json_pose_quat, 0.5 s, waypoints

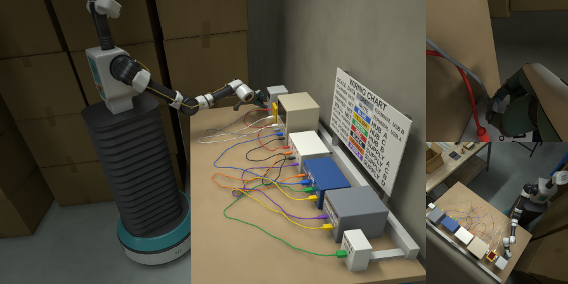R 719 -301 884, 65 -34 -68, 47 88 1, 3, tips 16 35 124, 16 60 126, 7 45 63, -10 43 56, -22 42 51. Base. Camera -340 -1488 1658, 42 73 -53, 83 -55 -10
{"arm": {"position": [0.719, -0.301, 0.884], "rotation": [0.386, 0.225, 0.890, -0.092], "gripper": 0.003, "thumb": [0.016, 0.035, 0.124], "index": [0.016, 0.060, 0.126], "middle": [0.007, 0.045, 0.063], "ring": [-0.010, 0.043, 0.056], "little": [-0.022, 0.042, 0.051]}, "base": [0.000, 0.000, 0.000]}

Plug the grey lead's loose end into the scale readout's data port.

{"arm": {"position": [0.722, -0.306, 0.886], "rotation": [0.390, 0.211, 0.892, -0.089], "gripper": 0.000, "thumb": [0.019, 0.070, 0.107], "index": [0.023, 0.023, 0.106], "middle": [0.007, 0.045, 0.062], "ring": [-0.010, 0.043, 0.055], "little": [-0.021, 0.042, 0.051]}}
